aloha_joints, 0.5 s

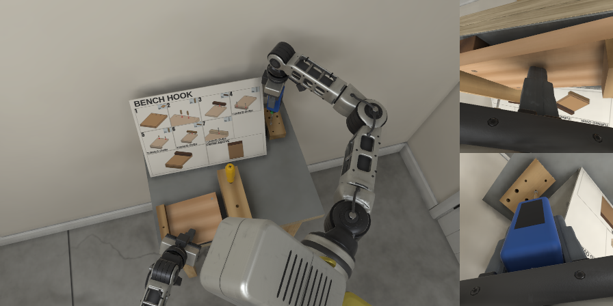R joints 88 76 -81 76 87 -97 -15, 426 -528 198, 0 0 -100, -25 97 0, 42. L joints 52 34 -80 107 60 -40 -5, 405 -40 46, 20 -70 -68, 96 27 1, 0. Torso joints 468. Base. Camera 120 143 1253, 26 -36 -90, -81 -58 0
[0.905, 0.590, -1.404, 1.860, 1.047, -0.704, -0.094, 0.00, 1.534, 1.325, -1.406, 1.322, 1.526, -1.695, -0.256, 0.38, 0.468, 0.000, 0.000, 0.000]

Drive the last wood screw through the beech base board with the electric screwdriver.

[0.904, 0.586, -1.410, 1.854, 1.046, -0.713, -0.091, 0.00, 1.576, 1.313, -1.378, 1.311, 1.518, -1.768, -0.256, 0.29, 0.467, 0.000, 0.000, 0.000]
